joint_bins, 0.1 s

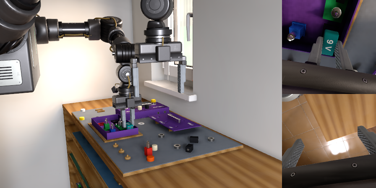R joints 132 50 -128 118 -75 21 -118, 450 -376 273, -1 0 -100, 100 0 -1, 110. L joints 91 5 -114 99 -66 -3 102, 459 49 56, 0 0 -100, 99 14 0, 25. Torso joints 757. Base. Camera 209 -1072 420, 26 94 -21, 96 -27 -4

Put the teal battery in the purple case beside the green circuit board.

128 128 128 128 128 128 128 255 126 128 127 126 129 127 127 1 128 128 128 128
